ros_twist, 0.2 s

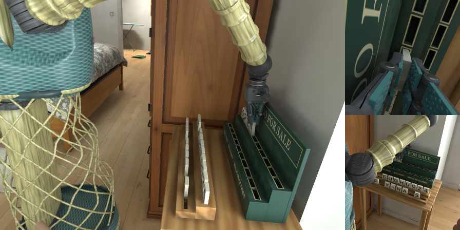R 868 -260 194, 13 6 -99, -97 19 -11, 12. Base. Camera 406 -1099 581, 13 91 -40, 99 -12 6

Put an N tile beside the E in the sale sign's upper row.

twist: {linear: {x: 0.000, y: -0.004, z: -0.011}, angular: {x: -0.04, y: 0.00, z: 0.00}}
gripper: {position: 0.008}
cmd_vel: {linear: {x: 0.000, y: 0.000}, angular: {z: 0.00}}
